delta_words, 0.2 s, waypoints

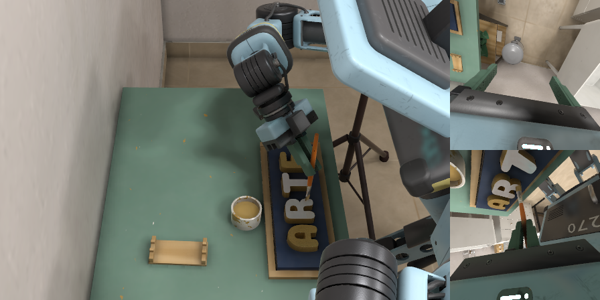R 183 884 776, 52 69 -50, 70 -1 71, 9. L 124 686 275, 0 100 0, 2 0 -100, 110. Base. Camera 1016, 1 73 68, 100 -2 0

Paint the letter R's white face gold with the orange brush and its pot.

R left 7 down 1 near 7 tipaway 0 close 9 L right 0 B500500500
